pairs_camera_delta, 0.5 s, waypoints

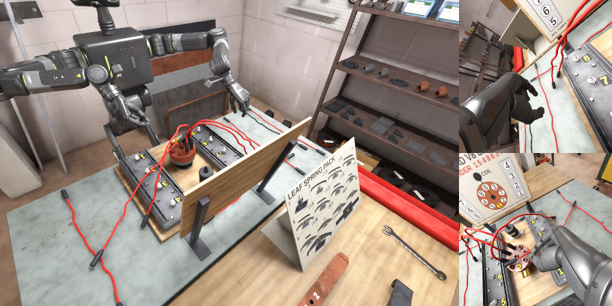R -319 -118 844, 68 34 65, 3 87 -50, 0, tips 18 42 121, 17 52 123, 6 44 65, -10 42 58, -22 41 53. L 44 -185 1005, 6 63 78, -78 -46 43, 17, tips 16 -25 124, 15 -69 125, 6 -44 74, -10 -41 65, -21 -40 59. Base. Camera 764, 5 -73 -68

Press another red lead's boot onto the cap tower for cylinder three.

R: position x=+42 y=+18 z=+14 rotation rx=-12.0 ry=+6.7 rz=-1.0 thumb thumb_x=-3 thumb_y=+4 thumb_z=+1 index index_x=+0 index_y=-3 index_z=+1 middle middle_x=+0 middle_y=+0 middle_z=+10 ring ring_x=+0 ring_y=-1 ring_z=+8 little little_x=+1 little_y=-1 little_z=+7 | L: position x=+1 y=+0 z=+0 rotation rx=+0.0 ry=-0.1 rz=+0.1 grip=-1 thumb thumb_x=+0 thumb_y=+0 thumb_z=+0 index index_x=+0 index_y=+1 index_z=+0 middle middle_x=+0 middle_y=+0 middle_z=-1 ring ring_x=+0 ring_y=+0 ring_z=+0 little little_x=-1 little_y=+0 little_z=+0 | base forward=+0 left=+0 turn_left=+0.0
